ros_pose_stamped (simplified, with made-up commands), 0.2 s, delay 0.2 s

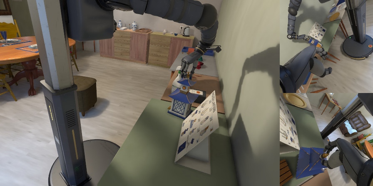R 497 -327 265, 0 2 -100, -93 36 1, 27, tips 15 25 125, 23 67 125, 6 68 125, -10 40 66, -21 39 59. L 397 295 401, 2 -1 -100, 27 96 0, 36, tips 15 -21 124, 24 -72 125, 6 -72 125, -10 -40 66, -22 -39 59. Base. Camera -371 -740 607, 66 59 -47, 69 -72 6
right_pose: {position: {x: 0.4968, y: -0.3273, z: 0.2646}, orientation: {x: -0.567, y: 0.824, z: 0.008, w: 0.003}}
right_gripper: {position: 0.0271}
right_thumb: {thumb_x: 0.0150, thumb_y: 0.0254, thumb_z: 0.1247}
right_index: {index_x: 0.0234, index_y: 0.0673, index_z: 0.1252}
right_middle: {middle_x: 0.0062, middle_y: 0.0677, middle_z: 0.1252}
right_ring: {ring_x: -0.0097, ring_y: 0.0398, ring_z: 0.0660}
right_little: {little_x: -0.0214, little_y: 0.0387, little_z: 0.0594}
left_pose: {position: {x: 0.3967, y: 0.2950, z: 0.4014}, orientation: {x: 0.137, y: 0.990, z: -0.004, w: 0.013}}
left_gripper: {position: 0.0359}
left_thumb: {thumb_x: 0.0146, thumb_y: -0.0212, thumb_z: 0.1242}
left_index: {index_x: 0.0241, index_y: -0.0719, index_z: 0.1248}
left_middle: {middle_x: 0.0060, middle_y: -0.0724, middle_z: 0.1249}
left_ring: {ring_x: -0.0100, ring_y: -0.0398, ring_z: 0.0662}
left_little: {little_x: -0.0215, little_y: -0.0389, little_z: 0.0593}
base: {forward: 0.0000, left: 0.0000, turn_left: 0.000}

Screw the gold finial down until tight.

right_pose: {position: {x: 0.4972, y: -0.3286, z: 0.2642}, orientation: {x: -0.759, y: 0.651, z: 0.000, w: -0.001}}
right_gripper: {position: 0.0266}
right_thumb: {thumb_x: 0.0151, thumb_y: 0.0254, thumb_z: 0.1248}
right_index: {index_x: 0.0233, index_y: 0.0671, index_z: 0.1251}
right_ring: {ring_x: -0.0097, ring_y: 0.0398, ring_z: 0.0661}
right_little: {little_x: -0.0209, little_y: 0.0387, little_z: 0.0595}
left_pose: {position: {x: 0.3964, y: 0.2948, z: 0.4014}, orientation: {x: 0.137, y: 0.990, z: -0.004, w: 0.013}}
left_thumb: {thumb_x: 0.0148, thumb_y: -0.0212, thumb_z: 0.1242}
left_index: {index_x: 0.0241, index_y: -0.0720, index_z: 0.1248}
left_middle: {middle_x: 0.0060, middle_y: -0.0724, middle_z: 0.1248}
left_ring: {ring_x: -0.0100, ring_y: -0.0398, ring_z: 0.0663}
left_little: {little_x: -0.0215, little_y: -0.0390, little_z: 0.0594}
